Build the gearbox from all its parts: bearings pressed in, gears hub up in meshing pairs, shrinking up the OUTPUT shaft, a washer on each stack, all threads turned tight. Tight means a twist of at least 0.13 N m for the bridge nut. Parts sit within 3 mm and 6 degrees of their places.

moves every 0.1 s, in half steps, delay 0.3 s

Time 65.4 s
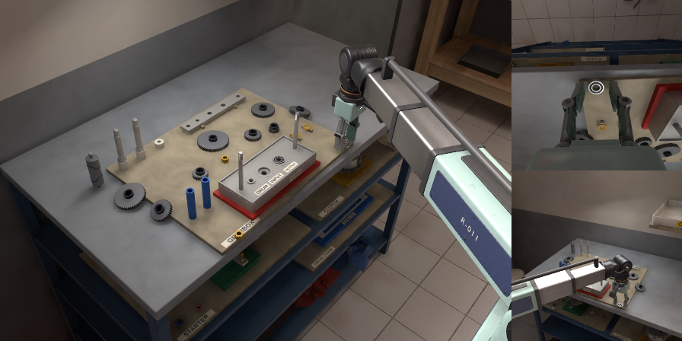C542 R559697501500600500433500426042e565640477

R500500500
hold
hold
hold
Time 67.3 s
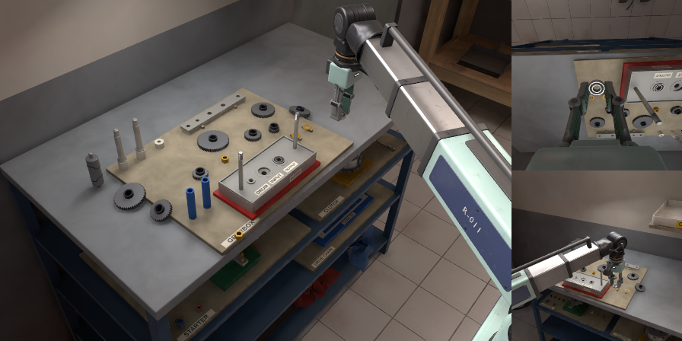C542 R550669495500600500433500426026e559618472

R382474420
R378486418
R380510419
R386534425
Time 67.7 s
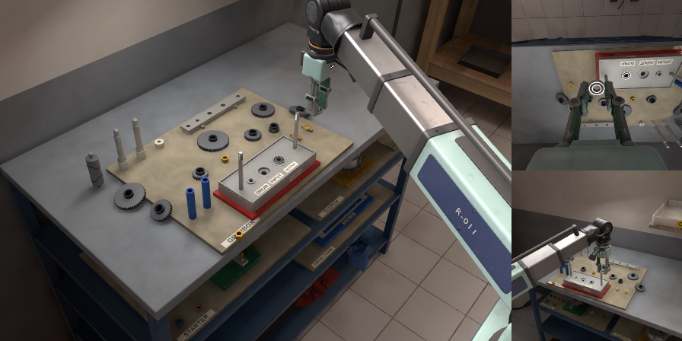C542 R533659483500600500433500426026e545608462

R404568434
R422596446
R447608464
R467608477
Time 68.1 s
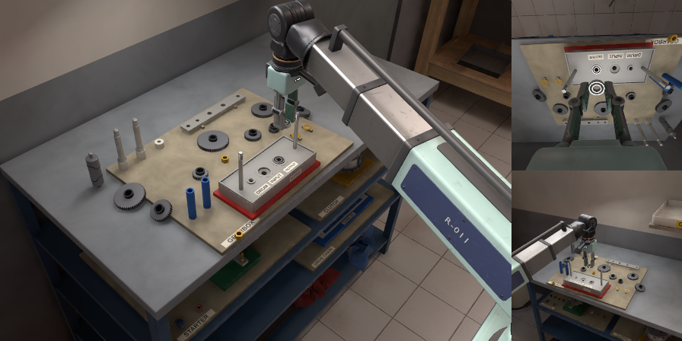C542 R514661471500600500433500426026e529609451

R483588489
R494562494
R498534499
R500516500
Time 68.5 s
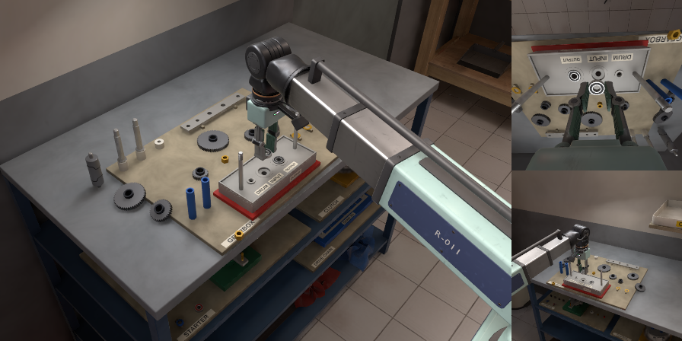C542 R505678465500600500433500426026e520622445

hold
hold
hold
hold
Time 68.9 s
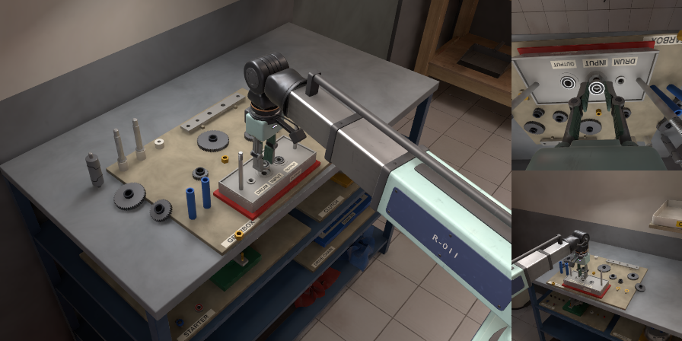C542 R505684464500600500433500426026e520629444

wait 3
R500502500
R501508498
R503512499
R503514499
R502514501
R500516500
R500516500
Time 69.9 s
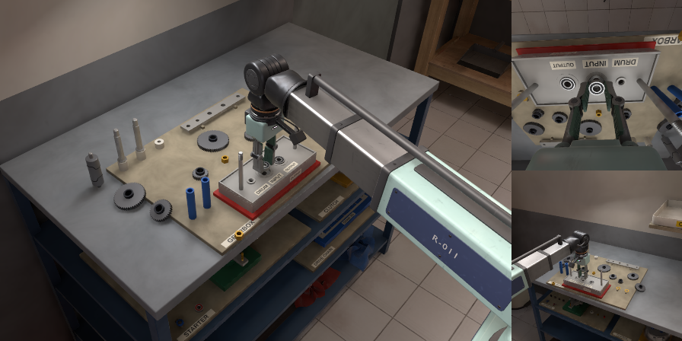C542 R505685464500600500433500426026e520630444

hold
hold
hold
hold
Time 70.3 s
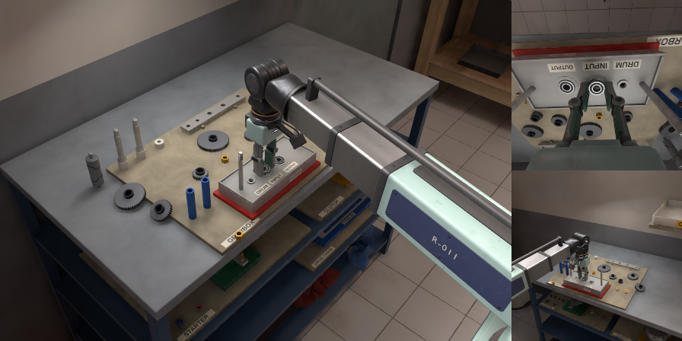C542 R505688464500600500433500426026e520632444

R500500500500500500510
R500500500500500500509
hold
hold
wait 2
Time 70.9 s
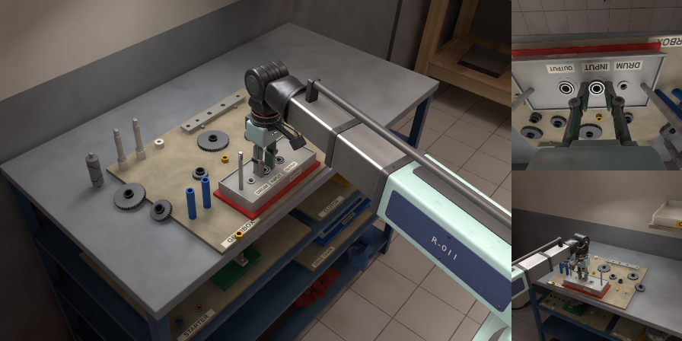C542 R505688464500600500433500426027e520633444

R500498500
R500494500
R498490499
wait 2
R500498500
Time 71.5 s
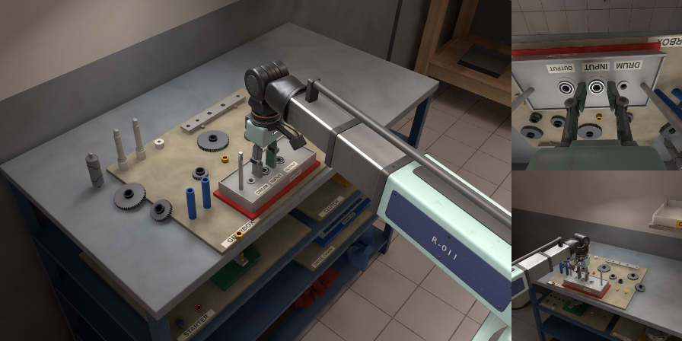C542 R505688464500600500433500426035e520632444

R500500500500500500481
hold
R500500500
hold
hold
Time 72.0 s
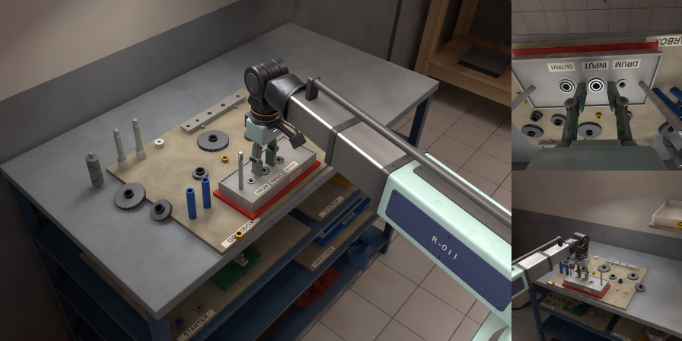C542 R505687464500600500433500426035e520631444

hold
R500502500
R500506500
R500510500
R500514500
R500516500
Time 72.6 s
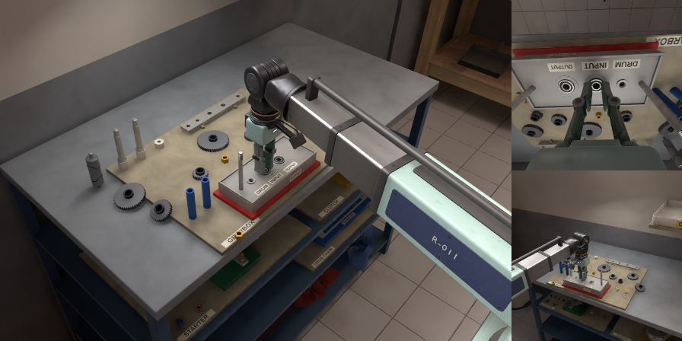C542 R505687464500600500433500426016e520631444

R500520500
R500524500
R500528500
R500528500
